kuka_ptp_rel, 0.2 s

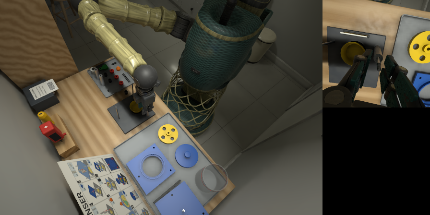R joints 116 39 81 118 112 87 -80, 596 -57 114, 0 1 -100, 39 92 1, 28. Torso joints 473. Camera 916 192 879, -42 -22 -88, -60 80 9

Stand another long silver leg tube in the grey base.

PTP_REL {A1 1.78, A2 -0.17, A3 1.06, A4 -1.28, A5 2.24, A6 1.69, A7 -0.71}
